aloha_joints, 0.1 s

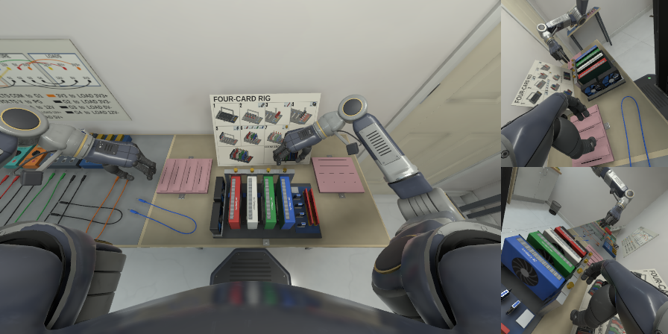R joints 51 59 -70 89 100 -88 -68, 438 -133 165, 1 16 -99, -18 97 16, 59, tips 15 9 124, 23 84 125, 6 83 125, -10 40 66, -21 39 60. L joints 92 93 -93 100 128 -76 -77, 351 333 208, 0 0 -100, -18 98 0, 39, tips 15 -20 124, 23 -73 125, 7 -74 125, -10 -40 66, -21 -39 59. Torso joints 618. Base. Head 0 57. Camera 103 1 646, 54 0 -84, 0 -100 0
[1.608, 1.617, -1.618, 1.753, 2.235, -1.334, -1.348, 0.41, 0.015, -0.020, 0.124, 0.023, -0.073, 0.125, 0.007, -0.074, 0.125, -0.010, -0.040, 0.066, -0.021, -0.039, 0.059, 0.898, 1.033, -1.229, 1.553, 1.751, -1.535, -1.185, 0.61, 0.015, 0.009, 0.124, 0.023, 0.084, 0.125, 0.006, 0.083, 0.125, -0.010, 0.040, 0.066, -0.021, 0.039, 0.060, 0.618, 0.000, 0.000, 0.000, -0.001, 0.999]

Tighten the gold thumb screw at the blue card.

[1.608, 1.617, -1.617, 1.753, 2.235, -1.334, -1.348, 0.40, 0.015, -0.020, 0.124, 0.023, -0.073, 0.126, 0.007, -0.073, 0.125, -0.010, -0.040, 0.066, -0.021, -0.039, 0.060, 0.833, 1.085, -1.245, 1.556, 1.749, -1.597, -1.209, 0.40, 0.015, 0.020, 0.124, 0.023, 0.072, 0.125, 0.006, 0.071, 0.125, -0.010, 0.040, 0.066, -0.021, 0.039, 0.060, 0.618, 0.000, 0.000, 0.000, -0.003, 0.998]
